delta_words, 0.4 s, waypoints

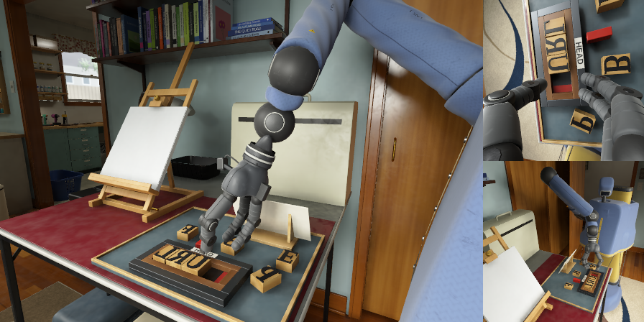R -41 267 498, -39 92 1, 59 24 77, 57, tips 0 -40 177, 15 39 178, -15 39 179. Base. Camera 361, 0 20 98, 100 0 0

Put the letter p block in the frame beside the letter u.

R right 87 down 20 near 25 tipnear 3 cw 12 tipright 19 open 1t500500500i500500500m500500500 B500500500
